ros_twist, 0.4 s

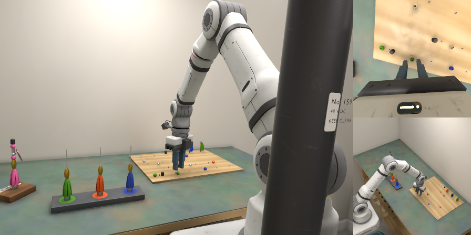R 607 -8 45, -1 0 -100, 47 -88 0, 24. Base. Camera -245 342 376, 92 -36 -15, -35 -93 6

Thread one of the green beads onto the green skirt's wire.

twist: {linear: {x: 0.002, y: -0.001, z: -0.017}, angular: {x: 0.00, y: 0.00, z: 0.00}}
gripper: {position: 0.024}
cmd_vel: {linear: {x: 0.000, y: 0.000}, angular: {z: 0.000}}
